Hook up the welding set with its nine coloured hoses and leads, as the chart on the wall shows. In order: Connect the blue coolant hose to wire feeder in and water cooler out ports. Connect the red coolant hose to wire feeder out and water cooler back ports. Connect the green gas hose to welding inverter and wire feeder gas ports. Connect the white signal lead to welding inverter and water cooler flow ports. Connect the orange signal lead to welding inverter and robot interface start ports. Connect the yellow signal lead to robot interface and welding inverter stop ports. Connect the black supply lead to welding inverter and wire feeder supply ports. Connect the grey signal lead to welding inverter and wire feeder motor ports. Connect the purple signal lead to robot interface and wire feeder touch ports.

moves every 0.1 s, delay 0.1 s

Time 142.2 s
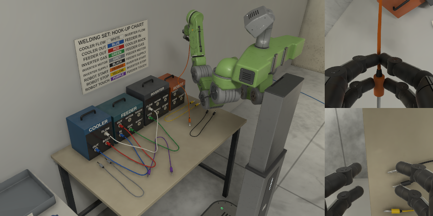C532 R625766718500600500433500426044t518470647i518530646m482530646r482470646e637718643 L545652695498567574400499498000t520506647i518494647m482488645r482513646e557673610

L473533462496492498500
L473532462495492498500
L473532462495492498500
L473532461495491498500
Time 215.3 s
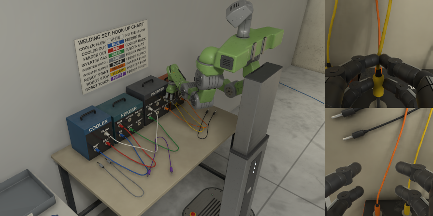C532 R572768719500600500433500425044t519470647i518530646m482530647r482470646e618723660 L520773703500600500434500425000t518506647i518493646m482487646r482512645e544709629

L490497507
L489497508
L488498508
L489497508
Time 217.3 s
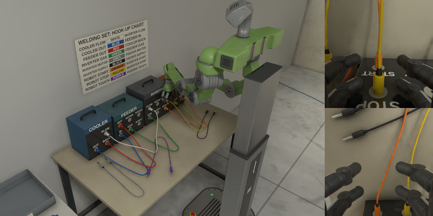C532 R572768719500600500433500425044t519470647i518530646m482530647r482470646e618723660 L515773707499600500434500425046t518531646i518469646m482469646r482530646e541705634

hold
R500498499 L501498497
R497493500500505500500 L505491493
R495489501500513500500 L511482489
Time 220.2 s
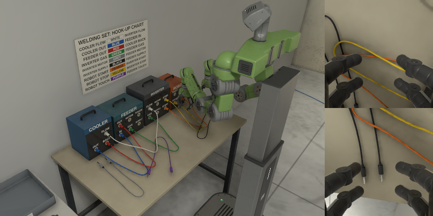C532 R588765705500600500412500548044t519470647i518530646m482530647r482470646e635726649 L545765672500600500412500548044t518530646i518470646m482470646r482530646e569717600

B444496500
B452496500
B462497500
B474498500
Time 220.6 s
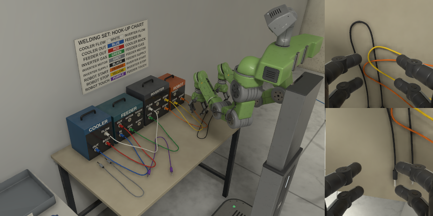C532 R607765691500600500412500548044t519470647i518530646m482530647r482470646e654726635 L565765658500600500412500548044t518530646i518470646m482470646r482530646e588717586

R498501500 B488499499
B498495500
B501487500
B501475500
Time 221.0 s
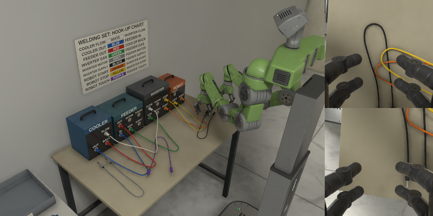C532 R613765686500600500412499548044t519470647i518530646m482530647r482470646e660726631 L571765654500600500412499548044t518530646i518470646m482470646r482530646e594717582

B500465500
B500456500
B499449499
B499445499
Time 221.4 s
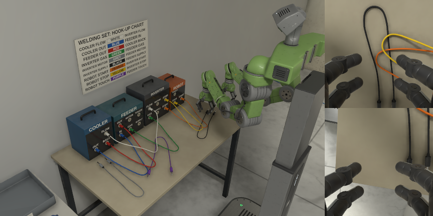C532 R621766698500600500412500548044t519470647i518530646m482530647r482470646e669726641 L578766665500600500412500548044t518530646i518470646m482470646r482530646e603717593

B500445499
B501446500
B500450500
B500456500
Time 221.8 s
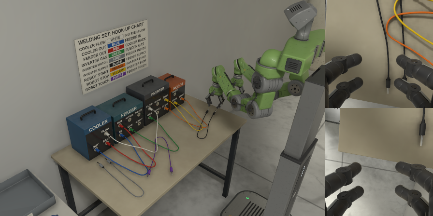C532 R638766716500600500413500549044t519470647i518530646m482530647r482470646e685726659 L596765683500600500412500548044t518530646i518470646m482470646r482530646e619717611

B500463500
L501498496 B500473500
B500484499
hold
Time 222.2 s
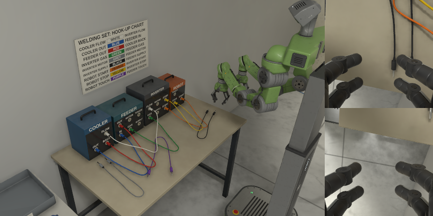C532 R649766728500600499413500549044t519470647i518530646m482530647r482470646e696726671 L607766696500600500412500548044t518530646i518470646m482470646r482530646e630717623

hold
hold
hold
hold
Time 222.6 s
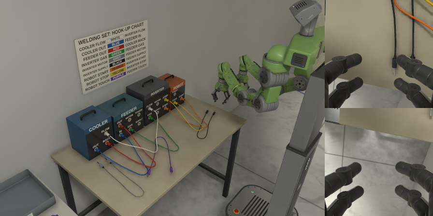C532 R649766728500600500413500549044t519470647i518530646m482530647r482470646e697726672 L607766696500600500412500548044t518530646i518470646m482470646r482530646e631717624

hold
hold
hold
hold
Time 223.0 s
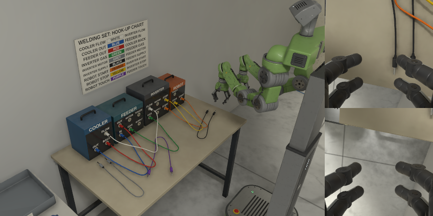C532 R650766729500600500413500549044t519470647i518530646m482530647r482470646e697726672 L608765697500600500412500548044t518530646i518470646m482470646r482530646e631717624

hold
L496507500
L493516504
L489526508
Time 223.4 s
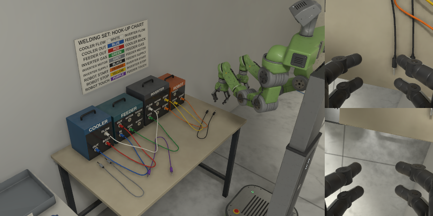C532 R649766729500600500413500549044t519470647i518530646m482530647r482470646e697726672 L607767697500600500412500548044t518530646i518470646m482470646r482530646e630717624

L486533510
L484536510
L484535510
L487528507
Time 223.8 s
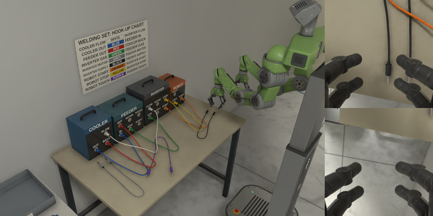C532 R650766729500600500413500549044t519470647i518530646m482530647r482470646e697726672 L601780701500600499412501548044t518530646i518470646m482470646r482530646e627720629

L491518504
L496508501
hold
hold
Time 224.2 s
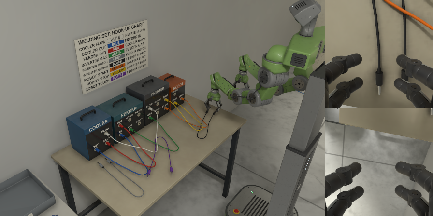C532 R649766729500600500413500549044t519470647i518530646m482530647r482470646e697726672 L597789704500600499412501548044t518530646i518470646m482470646r482530646e625720632

hold
L504509507t500498500i500502500m500503500r500498500
L507520514499499501500t500495500i500504500m500505500r500496500
L508525516498498501500i500504500r500496500
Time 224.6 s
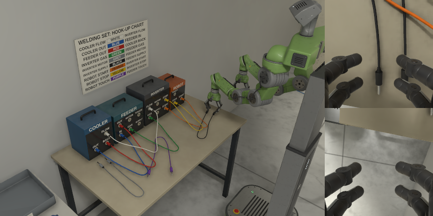C532 R650766729500600500413500549044t519470647i518530646m482530647r482470646e697726672 L598791705500600500412500548044t518530646i518470646m482470646r482530646e625720633

L507527514498498501500t500495500i500504500m500505500r500496500
L505525508t500496500i500504500m500504500r500496500
L503519502t500496500i500504500m500505500r500496500
L501510498t500496500i500504500m500505500r500496500
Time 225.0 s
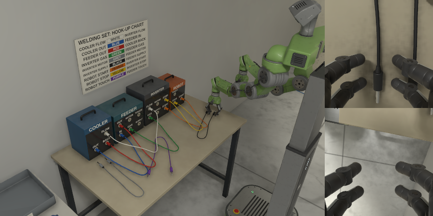C532 R650766729500600500413500549044t519470647i518530646m482530647r482470646e697726672 L600802711499600496411501546033t518524646i518475646m482476646r482525646e624715643

Lt500496500i500504500r500496500
Lt500496500i500504500m500504500
L500503497t500496500i500504500m500504500r500496500
Lt500496500i500504500
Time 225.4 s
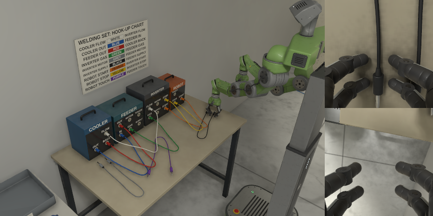C532 R650766729500600500413500549044t519470647i518530646m482530647r482470646e697726672 L601804711499600497411500546024t518519646i518479646m482480646r482521646e624714644

Lt500496501i500504501m500504501r500497501
Lt500496501i500504501r500497501
Lt500495500i500505500m500504501r500497501
Lt500494499i500506499m500505500r500496500
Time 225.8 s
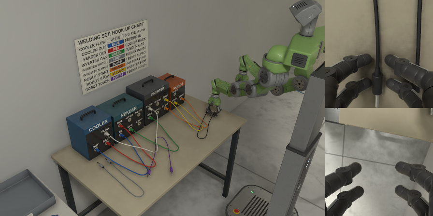C532 R650766729500600500413500549044t519470647i518530646m482530647r482470646e697726672 L600804711499600498411500546015t518514647i518483647m482483646r482518646e624714644

Lt500494500i500506500m500505500r500495500
Lt500495500i500505500m500505500r500495500
Lt500495500i500505500m500500501r500498500
Lt500494500i500506500r500501500
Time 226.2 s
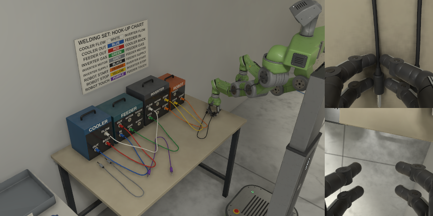C532 R650766729500600500413500549044t519470647i518530646m482530647r482470646e697726672 L600804711499600498411500546002t518508647i518489647m482485647r482515647e624714644

Lt500493500
Lt500497499i500505499
Lt500486493i500519491m500518493r500482494
Lt500476485i500534479m500533482r500467483
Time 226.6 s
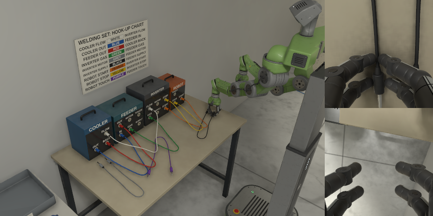C532 R650766729500600500413500549044t519470647i518530646m482530647r482470646e697726672 L600804711499600498411500546001t518506649i518489649m482485647r482516647e624714644

L501502496t500468479i500543469m500541473r500459474
L501492497501500500500
L501480496
L501469494502502499500
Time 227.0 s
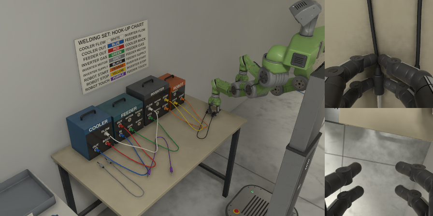C532 R650766729500600500413500549044t519470647i518530646m482530647r482470646e697726672 L600803711498600497411500546000t518505648i518491647m482488646r482513646e624715643

L501464489502504498500
L501464478501508499500
R498499498 L500465467500513499500
R488500495 L500467461499515499500
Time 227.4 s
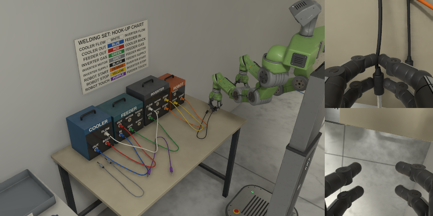C532 R650766729500600500413500549044t519470647i518530646m482530647r482470646e697726672 L601789707499600501414499552000t518505648i518492647m482488646r482513646e627720633

R475502490 L500467461499516500500
R460503486 L500467460499517500500
R449504483 L500468460499517499500
R444504481 L500468460499517499500
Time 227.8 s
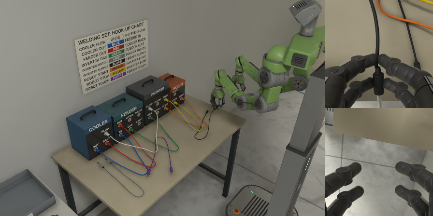C532 R639767726500600500413501549044t519470647i518530646m482530647r482470646e692726674 L601775690499600502429498570000t518505647i518492647m482488646r482513646e630723618

R444504481 L500468460498516500500
R445504481 L501468460498516500500
R445505481e480500503 L501469461498516499500e508481475
R447511481e464493503 L501474468499514499500e507479479
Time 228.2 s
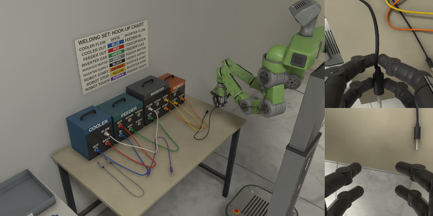C532 R615769719501600499413501549044t519470647i518530646m482530647r482470646e677725678 L601761674499600502448498585000t518505647i518492647m482488646r482513646e633721606

R449519482 L501480476499510500500e505481485
R455530485 L501490487498506500500
R462537488 L500497495
R473533492
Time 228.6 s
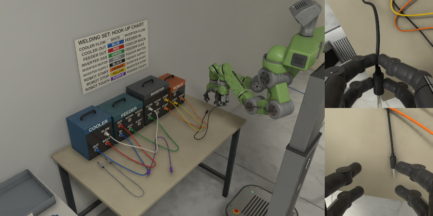C532 R593778711502600500413502549044t519470647i518530646m482530647r482470646e662722679 L601753663499600501461499592000t518504647i518492647m482488646r482513646e636715598

R484525495
R494513497
R500504499
hold
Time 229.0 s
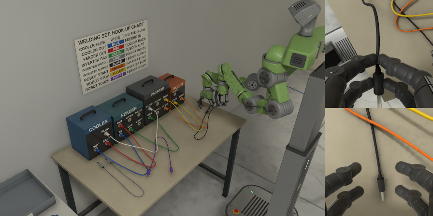C532 R585789709501600500413501549044t519470647i518530646m482530647r482470646e655720679 L600753663500600500462500592000t518504647i518492647m482488646r482513646e636714598

hold
hold
R501500500
R501500501
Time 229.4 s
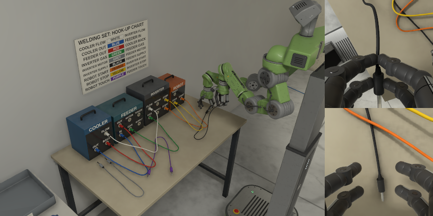C532 R585789709500600500413500549044t519470647i518530646m482530647r482470646e656720679 L601753663500600500462500592000t518504647i518492647m482488646r482513646e636714598

R501500501 L501500500
hold
hold
hold
R506509508500497501500t500505500i500495500m500495500r500505500
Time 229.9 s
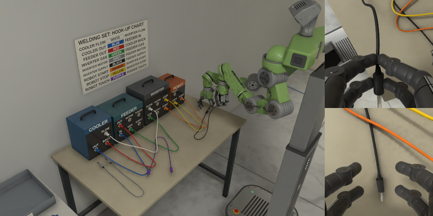C532 R585789710500600500413500549044t519470647i518530646m482530647r482470646e656720679 L600753663500600500462500592000t518504647i518492647m482488646r482513646e636714598

R510519515499494501500
R511526516498494501500t500505500m500495500
R508526514498494502500t500505500i500496500m500495500r500505500
R506525508t500504499i500495499m500495499r500505499
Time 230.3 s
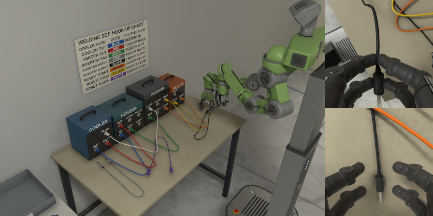C532 R587797714499600498410500543035t519475647i518526646m482526647r482474646e657721682 L600753663500600500462500592000t518504647i518492647m482488646r482513646e636714598

R503520503t500511496i500484495m500484495r500516495
R502511500t500504500i500497500m500496500r500503500
Rt500502501i500498501m500498501r500502501
Rt500500502i500501503m500506503r500494503
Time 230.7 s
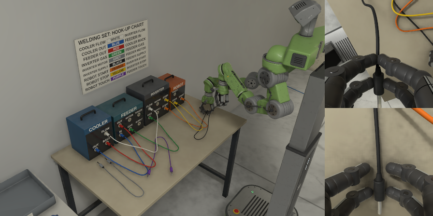C532 R589805717498600497408500540016t519484644i518515644m482515644r482485644e656720684 L600753663500600500462500592000t518504647i518492647m482488646r482513646e636714598

Rt500502501i500498501
Rt500504500i500496500
Rt500504500i500495500
Rt500504500
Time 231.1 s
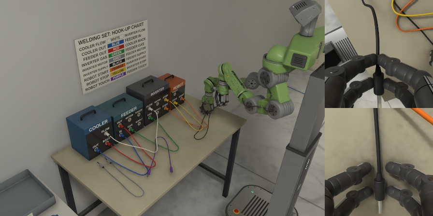C532 R589805717498600498408499540016t519484646i518516646m482518646r482483645e656720684 L601753663500600500462500592000t518504647i518492647m482488646r482513646e636714599

Rt500504500i500496500m500503501
Rt500504500i500495500
Rt500504500
Rt500504500i500495500
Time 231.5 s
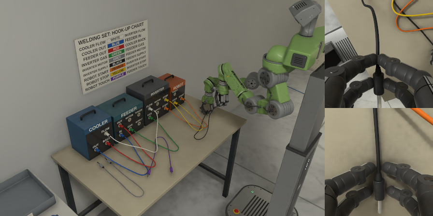C532 R589805717498600498408499540006t519489646i518511646m482518646r482482645e656720684 L600753663500600500462500592000t518504647i518492647m482488646r482513646e636714599

Rt500504500i500495500
Rt500505500i500495500
Rt500505500i500494500
Rt500504498i500494497m500496499r500503499
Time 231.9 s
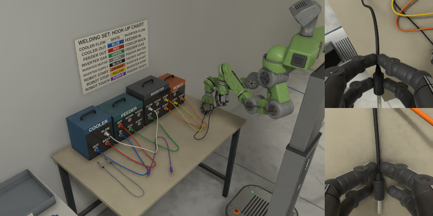C532 R589805717498600498408499540002t519491647i518509647m482520646r482481646e656720684 L601753663500600500462500592000t518504647i518492647m482488646r482513646e636714599

Rt500515492i500478488m500479492r500520492
Rt500526485i500464477m500465483r500534483
R502501498t500530481i500458470m500464478r500536479
R502491498501500499500m500466479
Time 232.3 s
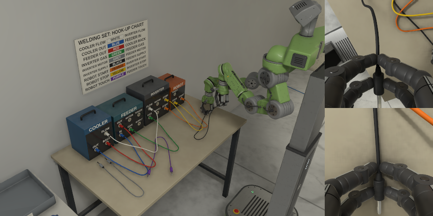C532 R589805717498600497408499540001t519492647i518509647m482513644r482487644e656720685 L601753663500600500462500592000t518504647i518492647m482488646r482513646e636714599

R501480499m500467480
R501470500502500499500
R502465502502500499500
R502461507
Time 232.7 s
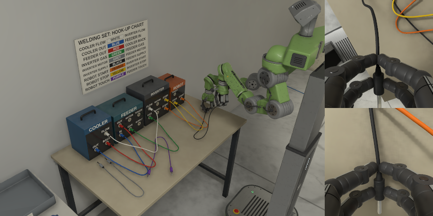C532 R589798717499600499408499540000t519492647i518508647m482513644r482488644e658721683 L600753663500600500462500592000t518504647i518492647m482488646r482513646e636714598

R503458512501500499500
R503456516i500460471
R503455518
R503454519
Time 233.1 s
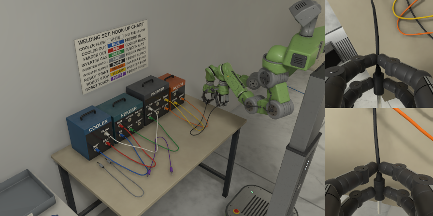C532 R590780722499600501408499540000t519492647i518507647m482513644r482488644e658719684 L601753663500600500462500592000t518504647i518492647m482488646r482513646e636714598

R504454518 L501498501
R504454518i500462472 L503492510
R504455518r500532481 L504485520
R503454518 L505478532
